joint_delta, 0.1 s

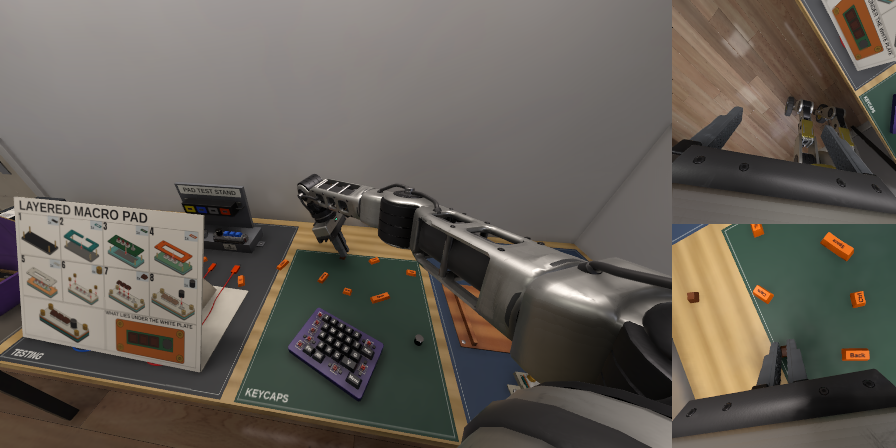R joints 75 17 -82 31 -112 103 153, 541 -299 849, -33 -29 -90, -66 75 0, 10. L joints 0 115 17 129 -60 87 -139, 297 312 1081, 0 0 -100, 0 -100 0, 110. Torso joints 411. Base. Head -29 36. Camera 117 -42 1301, 71 -39 -58, -48 -88 0

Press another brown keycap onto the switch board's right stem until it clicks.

R500500500500500500500516 E500500
